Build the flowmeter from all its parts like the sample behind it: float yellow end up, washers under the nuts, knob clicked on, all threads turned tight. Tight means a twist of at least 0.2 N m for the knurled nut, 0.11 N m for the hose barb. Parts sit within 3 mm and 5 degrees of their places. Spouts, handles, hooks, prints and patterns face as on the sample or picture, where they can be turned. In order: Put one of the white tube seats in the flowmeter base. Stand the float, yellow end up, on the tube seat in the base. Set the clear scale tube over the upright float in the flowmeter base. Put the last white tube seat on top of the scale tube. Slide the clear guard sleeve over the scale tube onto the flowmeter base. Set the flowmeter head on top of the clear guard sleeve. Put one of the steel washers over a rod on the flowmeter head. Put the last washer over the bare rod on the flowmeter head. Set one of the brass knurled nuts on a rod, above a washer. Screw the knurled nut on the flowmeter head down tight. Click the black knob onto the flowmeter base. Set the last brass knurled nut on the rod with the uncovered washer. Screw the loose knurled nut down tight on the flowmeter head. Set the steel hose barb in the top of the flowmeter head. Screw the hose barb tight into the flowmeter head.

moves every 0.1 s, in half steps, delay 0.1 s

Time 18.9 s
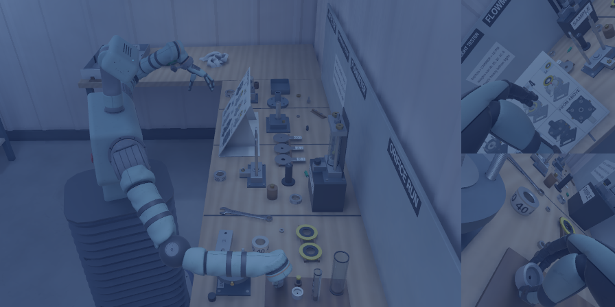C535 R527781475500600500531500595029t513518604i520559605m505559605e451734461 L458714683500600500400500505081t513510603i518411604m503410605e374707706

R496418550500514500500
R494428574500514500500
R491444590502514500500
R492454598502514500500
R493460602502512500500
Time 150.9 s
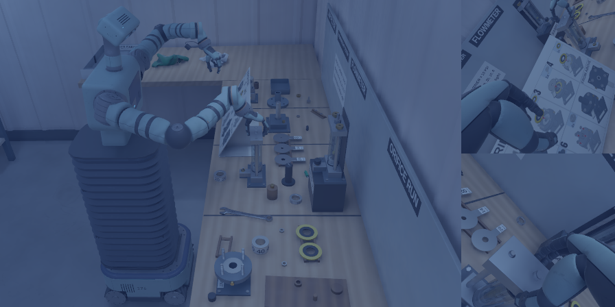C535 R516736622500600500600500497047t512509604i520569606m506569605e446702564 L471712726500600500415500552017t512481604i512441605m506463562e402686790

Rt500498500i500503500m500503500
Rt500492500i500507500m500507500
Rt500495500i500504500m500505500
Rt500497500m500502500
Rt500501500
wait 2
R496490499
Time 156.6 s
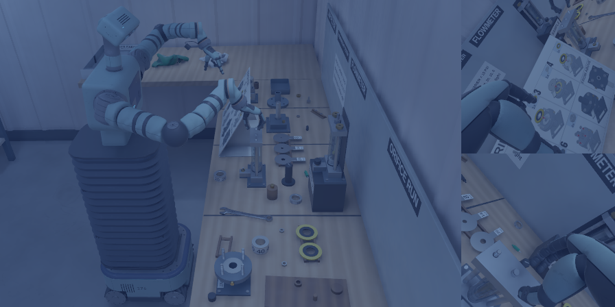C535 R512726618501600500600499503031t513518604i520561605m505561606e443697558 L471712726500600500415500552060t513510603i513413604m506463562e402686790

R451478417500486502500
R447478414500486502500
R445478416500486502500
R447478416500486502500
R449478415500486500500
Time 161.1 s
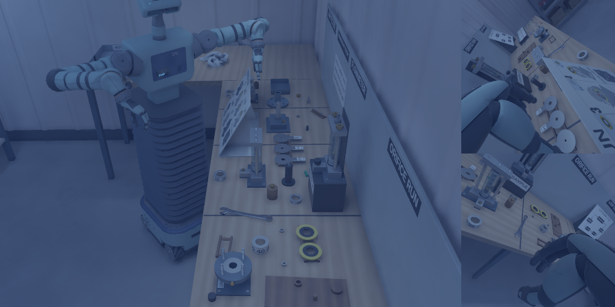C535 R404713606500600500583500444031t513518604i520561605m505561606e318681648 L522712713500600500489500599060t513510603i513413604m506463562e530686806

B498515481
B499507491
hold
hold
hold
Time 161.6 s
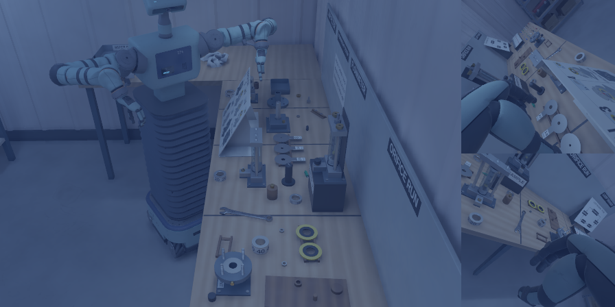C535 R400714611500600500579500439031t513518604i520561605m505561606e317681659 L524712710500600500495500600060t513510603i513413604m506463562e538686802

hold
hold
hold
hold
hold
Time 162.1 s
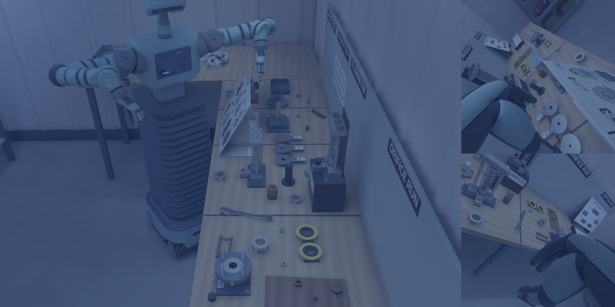C535 R400714611500600500579500439031t513518604i520561605m505561606e317681659 L524712710500600500495500600060t513510603i513413604m506463562e538686803

L506504507t500499500i500501500
L517512512500498500500t499494501i499506500
L531524523500494500500t500491499i500512493
L545538532500490500500t500488494i500511490
L559550540500488500500t500487488i500511487e484532543
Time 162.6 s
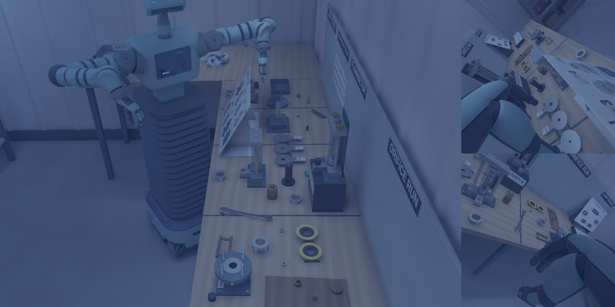C535 R400714611500600500579500439031t513518604i520561605m505561606e317681659 L528715712500600500493500600051t513505604i513421605m506463562e536685807

L568556544500488500500t499489488i500510492
L573560547501488498500t500489491i501510495
L573560547501488498500t501489496i501509498
L571560548501486498500t501490498
L571560548501486498500t500496499i500504500
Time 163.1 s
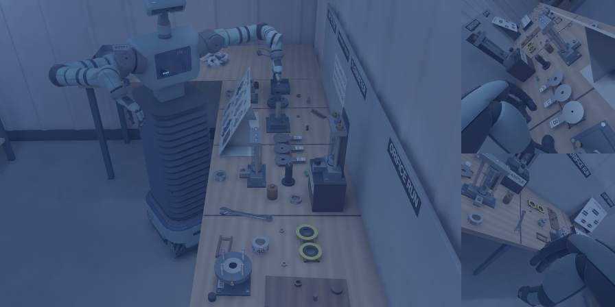C535 R400714611500600500579500439031t513518604i520561605m505561606e317681659 L547731723500600500482500598024t513487591i514437591m506463562e532699818

L571562546501486498500t500499500
L571560546501488498500e482554510
L571560546500488500500t500499500
L572562544500486500500t500500499i500502500
L572562544501486498500t500499500m500500498
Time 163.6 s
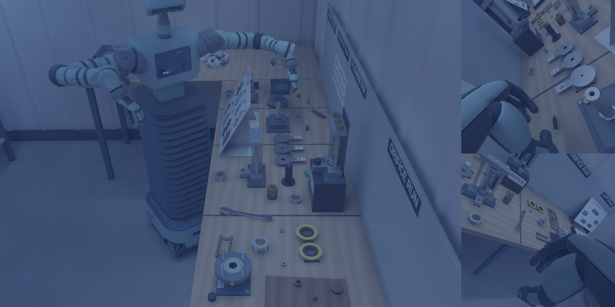C535 R400714611500600500579500439031t513518604i520561605m505561606e317681659 L567749736499600499469500595017t514482591i514441591m506463562e527713822

L570560543501486498500i500501500m499500500
L569560542501488498500t501498500i500499500
L570560543501488498500m500500501
L570560543501486498500t500499500
L569560541501486498500
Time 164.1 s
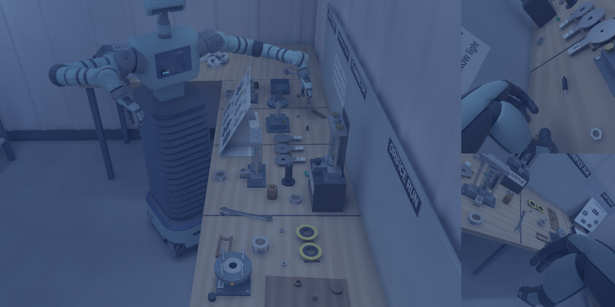C535 R400714611500600500579500439031t513518604i520561605m505561606e317681659 L587766749499600500458500591015t514480590i514442591m505463562e525723819

L557556535501488498500
L541550525501492498500
L524538511501494498500
L508524502501496498500
L501510498
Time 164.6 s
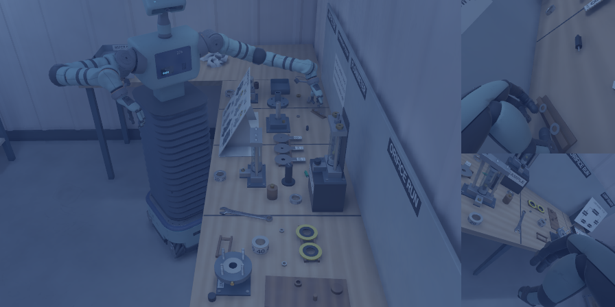C535 R400714611500600500579500439031t513518604i520561605m505561606e317681659 L601781757499600500449500586015t514480590i514441591m505463562e526730810

hold
hold
hold
hold
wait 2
L501498498
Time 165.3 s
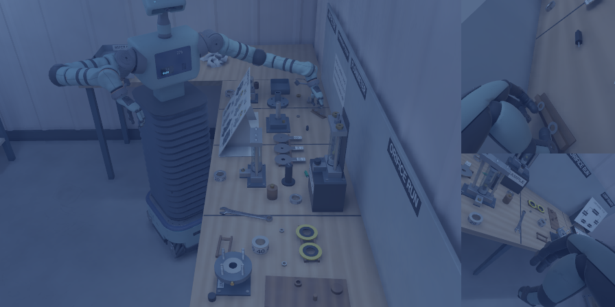C535 R400714611500600500579500439031t513518604i520561605m505561606e317681659 L601783757500600500448500586015t514480590i514441591m505463562e526731809

hold
hold
hold
L497502503
L496508505498502499500
L496514505
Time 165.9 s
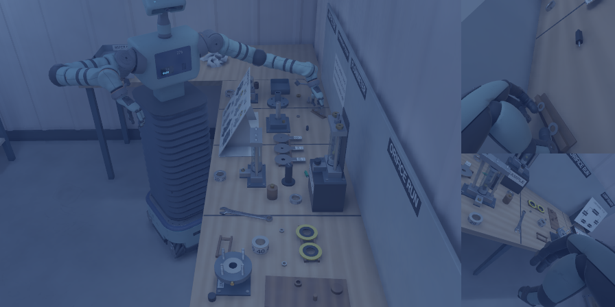C535 R400714611500600500579500439031t513518604i520561605m505561606e317681659 L602784757500600500448500586015t514480590i514441591m505463562e526731809

L495520502500504500500
L495518502
L497510501
hold
hold
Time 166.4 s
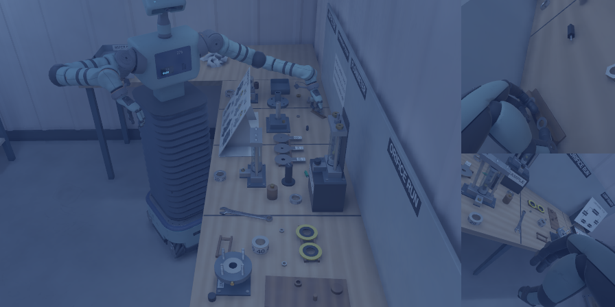C535 R400714611500600500579500439031t513518604i520561605m505561606e317681659 L601789757500600500451500587015t514480590i514441591m505463562e526733807

hold
Lt501495500i501505500
hold
hold
Li500505500
Lt500499500
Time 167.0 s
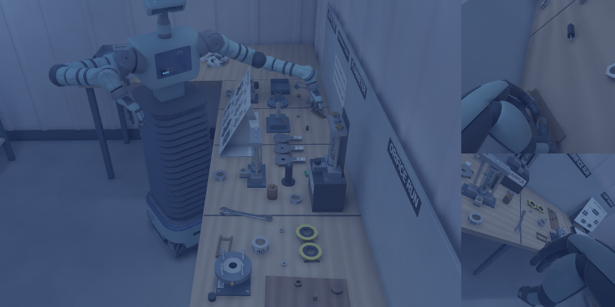C535 R400714611500600500579500439031t513518604i520561605m505561606e317681659 L601789757500600500450500587008t515475590i515446591m505463562e526733807

Lt500498500i500505500
Lt500498500i501505500
Lt500497500i501505500
Lt500499499i500501499
Lt500497497i500503497m500500498
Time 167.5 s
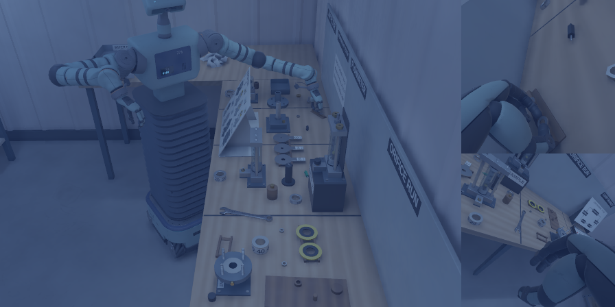C535 R400714611500600500579500439031t513518604i520561605m505561606e317681659 L601788757500600500450500587005t515474591i515451592m505463562e526733807

Lt501495497i501504497m500500497
L499498502
Lt501494498i501506498m500500497
Lt500494498m500500497
hold
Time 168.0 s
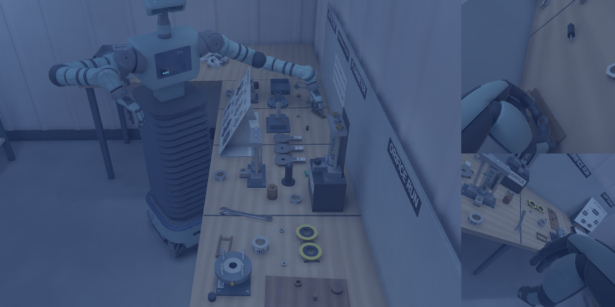C535 R400714611500600500579500439031t513518604i520561605m505561606e317681659 L601789757500600500450500587005t515474590i516451592m505463558e526733807

hold
Lm500500497
hold
hold
L498500504m500499498
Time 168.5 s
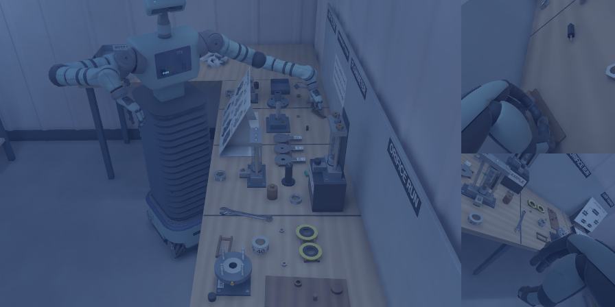C535 R400714611500600500579500439031t513518604i520561605m505561606e317681659 L601789757500600500450500587005t515474591i515451592m506463554e526733807

hold
hold
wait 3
L499498502
L499488502
L497474501500498500500
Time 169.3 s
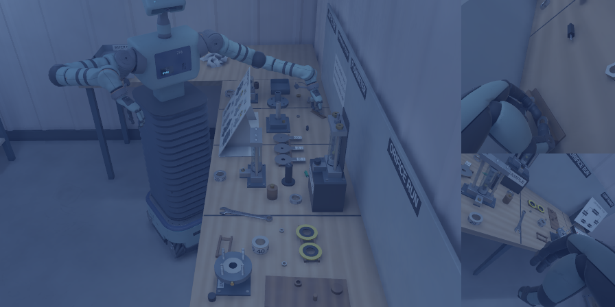C535 R400714611500600500579500439031t513518604i520561605m505561606e317681659 L601788757500600500450500587005t515474591i515451592m506462553e526733807

L496450500500494500500
L495428496500490500500
L489410486500486500500
L479402475500482500500
L468406459497480501500e507456523
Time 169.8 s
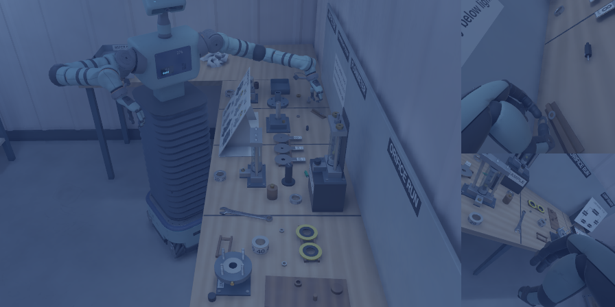C535 R400714611500600500579500439031t513518604i520561605m505561606e317681659 L599771755501600500443500582005t515474591i515451592m506462553e527726814

L461418445497480501500
L454434433500482500500
L446448425499482502500
L442458421499484502500
L441466418499484502500
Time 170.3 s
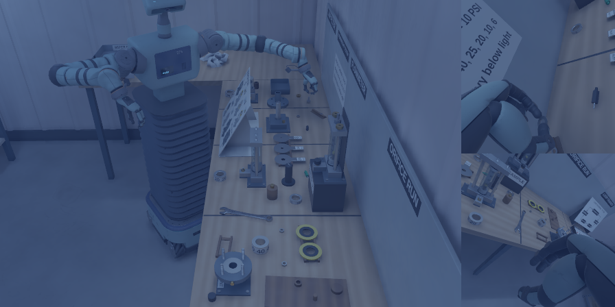C535 R400714611500600500579500439031t513518604i520561605m505561606e317681658 L587753737500600500429500570005t515474591i515451592m506462553e530714816

L440470415497484501500e524498452
L440470415497484501500e523508440
L442470416497484501500e524508429
L442468416499484502500e523508420
L440470415499484502500e519512410
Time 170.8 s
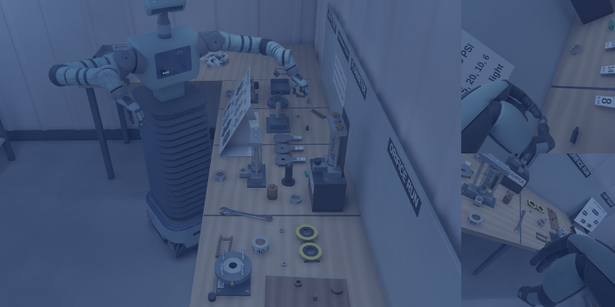C535 R400714611500600500579500439031t513518604i520561605m505561606e317681659 L571745714500600500419500558005t515474591i515451592m506462553e536713802

L440468415498484499500
L441470418498484499500
L441470418499486502500
L442470416499486502500
L442470416499484502500
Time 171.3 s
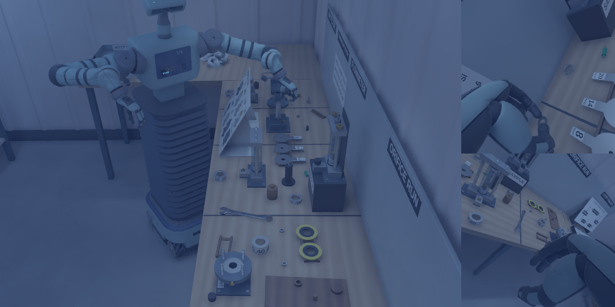C535 R400714611500600500579500439031t513518604i520561605m505561606e317681659 L555737690500600500411500546005t515474591i515451592m506462553e540714776

L441470418498484499500
L441470418498484499500
L441470418500484500500
L441470418500484500500
L441470418497484501500e447476399
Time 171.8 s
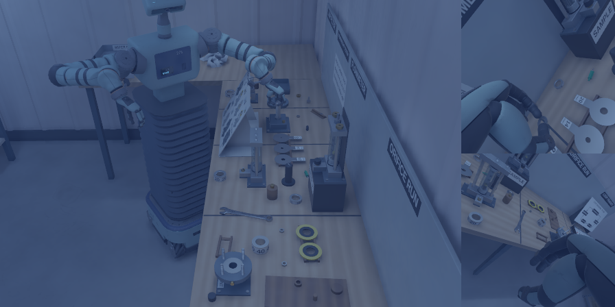C535 R400714611500600500579500439031t513518604i520561605m505561606e317681659 L539730666500600500405500531005t515474591i515451592m506462553e534709746

L441470418497486501500
L441470418498486499500
L442472421498484499500
L447482428498484499500
L456498438497486501500
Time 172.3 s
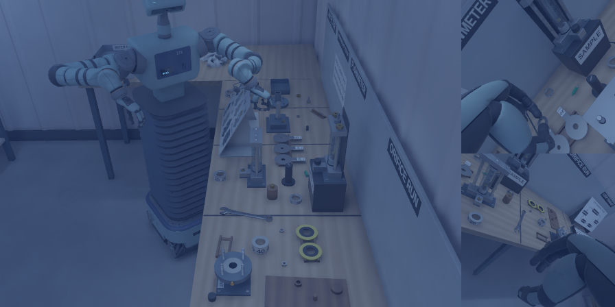C535 R400714610500600500579500439031t513518604i520561605m505561606e317681659 L523723642500600500401500516005t515474591i515451592m506462553e516700719

L469524457497486501500
L482542476498486499500
L494540493498490499500
L499528502
L500514504
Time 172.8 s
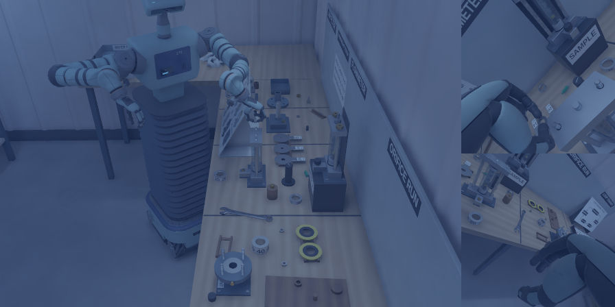C535 R400714610500600500579500439031t513518604i520561605m505561606e317681659 L516731633500600500400500504005t515474591i515451592m506462553e500697709

L500502504500500500500
hold
L500496504
hold
hold
L501496507
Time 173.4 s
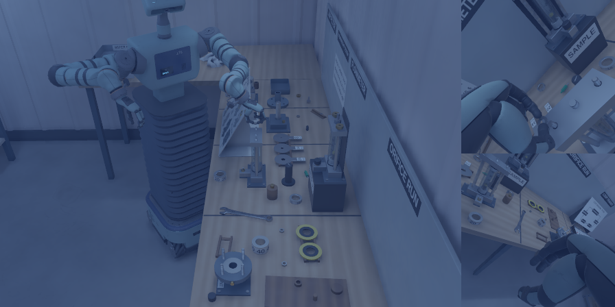C535 R400714610500600500579500439031t513518604i520561605m505561606e317681659 L516732633500600500400500504005t515474591i515451592m506462553e500698709

L503496508
hold
hold
hold
L501500503
L501504503i501506496
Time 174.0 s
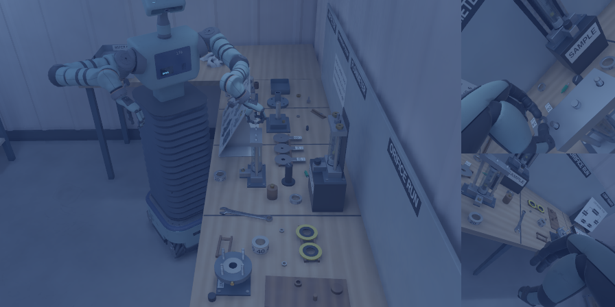C535 R400714611500600500579500439031t513518604i520561605m505561606e317681659 L517732633500600500400500504005t515474591i515451592m506462553e501698709

L501508503
L503510503
L501510503
L500508504
hold
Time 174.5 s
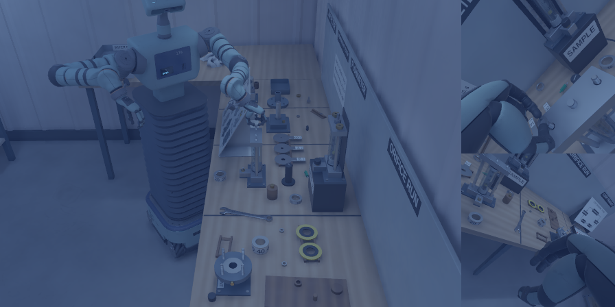C535 R400714611500600500579500439031t513518604i520561605m505561606e317681659 L517735632500600500400500504005t515475591i515451592m506462553e500699709

L500498504
hold
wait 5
L498496505
hold
L500498504
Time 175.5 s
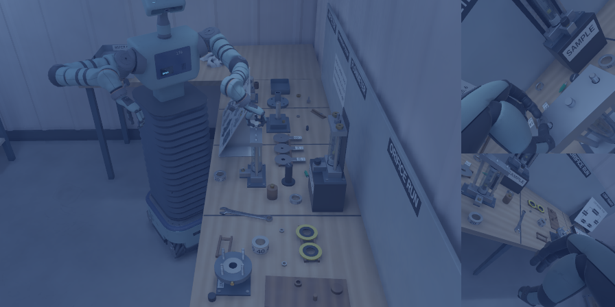C535 R400714611500600500579500439031t513518604i520561605m505561606e317681659 L517735632500600500400500504005t515475591i515451592m506462553e500700709

hold
hold
L502496505
hold
L500498504
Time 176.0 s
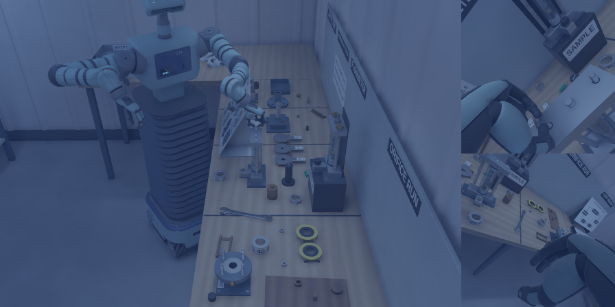C535 R400714611500600500579500439031t513518604i520561605m505561606e317681659 L517736632500600500400500504005t515475591i515451592m506462553e500700709

L500500504
hold
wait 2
L500498504
L500500504
L500500504
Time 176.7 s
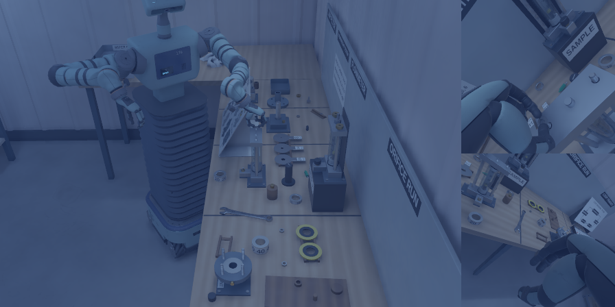C535 R400714611500600500579500439031t513518604i520561605m505561606e317681659 L517736632500600500400500504005t515475591i515451592m506462553e500700709

L500502504
L500504504
L500506504
L500506504
L500506504
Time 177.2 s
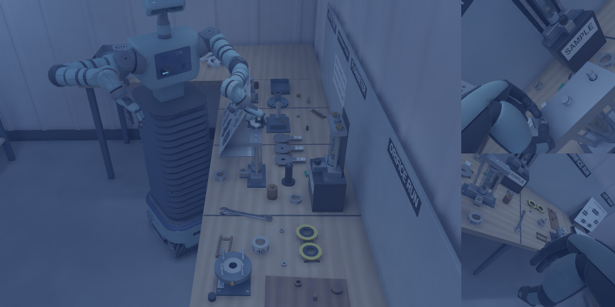C535 R400714611500600500579500439031t513518604i520561605m505561606e317681659 L517738632500600500400500504005t515475591i515451592m506462553e500701709

hold
hold
Lt501495498i501504498
Lt500498499i500501499
Lt500501500i500499500
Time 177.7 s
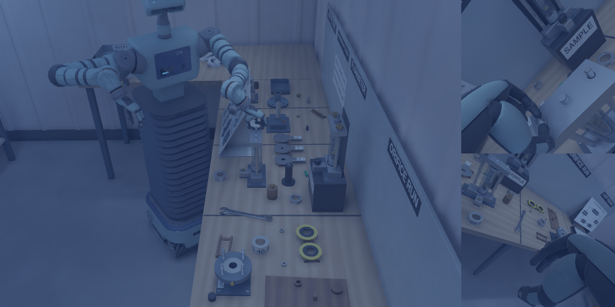C535 R400714611500600500579500439031t513518604i520561605m505561606e317681659 L517739632500600500400500504005t515475591i515451592m506462553e499701709

Lt500502500
Lt500503500i500498500
Lt500503500i500497500
L499496506t499506500i499492500m500500501
Lt499506500i499492500m500501505
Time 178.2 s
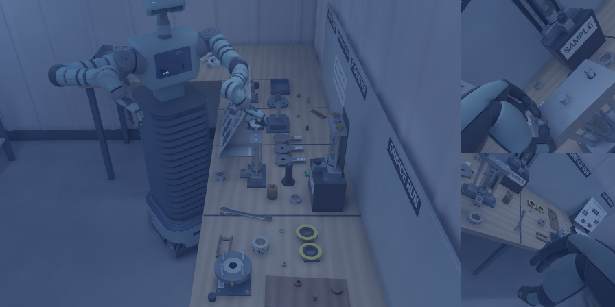C535 R400714610500600500579500439031t513518604i520561605m505561606e317681659 L517739632500600500400500504009t515477591i515449591m506462553e499701709

Lt499503500m500502506
Lt500499500m500501506
Lm500500505
L500496504
hold
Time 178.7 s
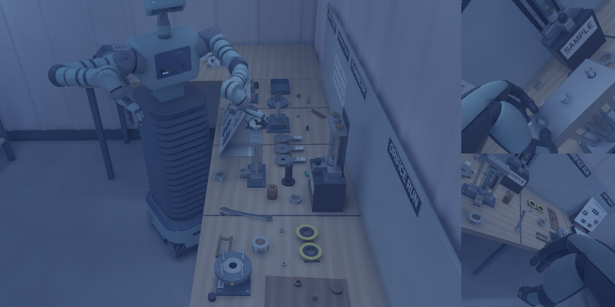C535 R400714611500600500579500439031t513518604i520561605m505561606e317681659 L517739632500600500400500504015t514480591i514441592m506464560e500701709

hold
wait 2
L500494504
L500486504m500500501
L501474507
L504460511499504502500
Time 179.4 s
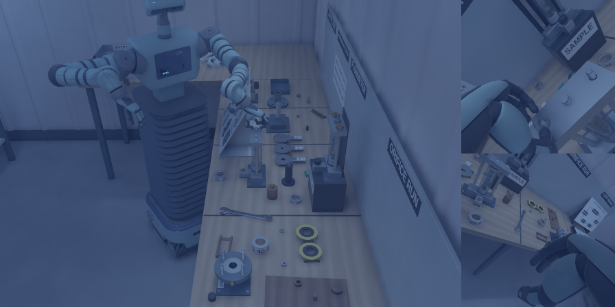C535 R400714610500600500579500439031t513518604i520561605m505561606e317681659 L517737632500600500400500504015t514480591i514441592m505463562e500701709

L508456517499508502500
L523472532500510500500
L535494549500512500500
L549512566500516500500
L559522578500518500500e583534578
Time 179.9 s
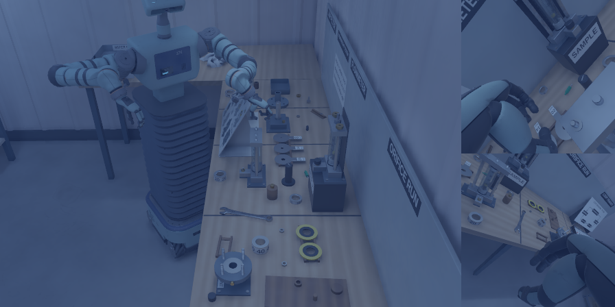C535 R400714610500600500579500439031t513518604i520561605m505561606e317681659 L523731640500600499401500514015t514480591i514441592m505463563e510702715

L561528583502518501500
L562528586502516501500
L563528584500516500500
L563528584500518500500
L563528584502518501500
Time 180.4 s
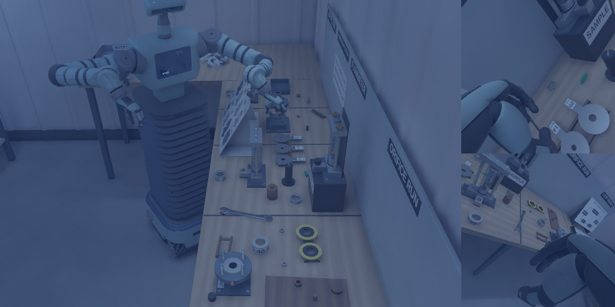C535 R400714611500600500579500439031t513518604i520561605m505561606e317681659 L540739662500600499405501530015t514480591i514441592m505463563e530711739

L563528584502518501500
L563528584502518501500
L564526582500518500500
L564526582500518500500
L561528583500518500500
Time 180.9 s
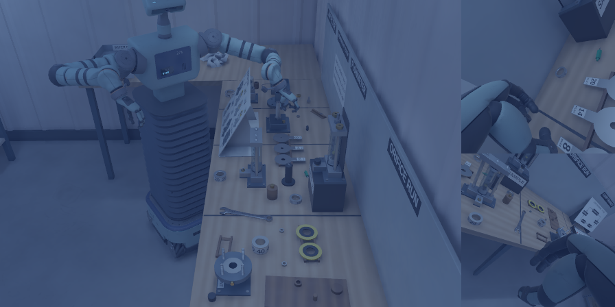C535 R400714611500600500579500439031t513518604i520561605m505561606e317681659 L558748685500600499412500547015t514480591i514441592m505463563e539714768

L561528583500518500500
L562526581500518500500
L562526581500518500500
L561526583500518500500
L561528583500518500500
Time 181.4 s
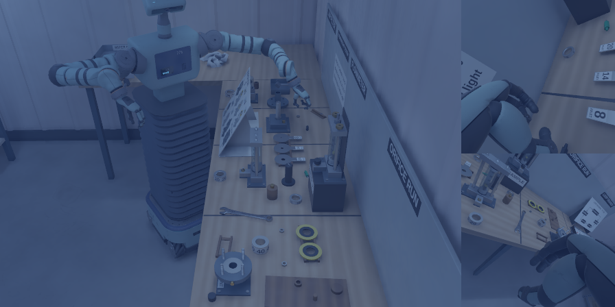C535 R400714611500600500579500439031t513518604i520561605m505561606e317681659 L575756707500600500421500562015t514480591i514441592m505463563e539710793

L562528581500518500500
L562526581500518500500
L562526581500518500500
L562526581500518500500
L560528580501518498500
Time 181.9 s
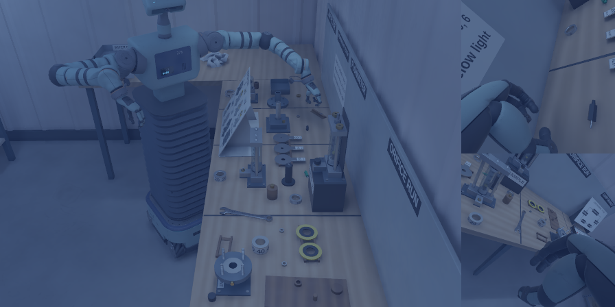C535 R400714611500600500579500439031t513518604i520561605m505561606e317681659 L593764730499600499433500574015t514480591i514441592m505463563e537706806

L557536577501518498500
L550546569501520498500
L535556549501518498500
L519560526501516498500
L506546511501512498500
